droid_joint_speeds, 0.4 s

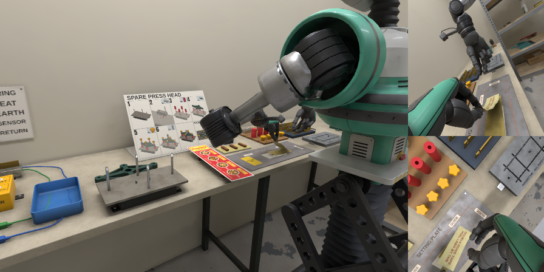R joints 85 80 -98 107 95 -69 115, 413 -296 116, 0 76 -65, 1 -65 -76, 14, tips 15 32 124, 24 61 125, 6 61 126, -10 40 66, -21 40 59. L joints 51 21 -75 92 72 -30 -16, 416 -165 85, 2 -42 -91, -30 86 -40, 0, tips 15 -41 124, 18 -51 125, 6 -45 62, -10 -43 56, -22 -42 51. Torso joints 324. Base. Camera -265 705 424, 78 -54 -31, -56 -83 3

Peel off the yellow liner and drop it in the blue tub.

[0.00, 0.00, 0.00, 0.00, 0.00, 0.00, 0.00, 0.85, 0.000, 0.000, 0.000, 0.000, 0.000, 0.000, 0.000, 0.000, 0.000, 0.000, 0.000, 0.000, 0.000, 0.000, 0.000, 0.10, -0.14, 0.01, -0.02, -0.19, -0.16, 0.26, 0.99, 0.000, 0.000, 0.000, 0.000, 0.000, 0.000, 0.000, 0.000, 0.000, 0.000, 0.000, 0.000, 0.000, 0.000, 0.000, 0.000, 0.000, 0.000, 0.000]
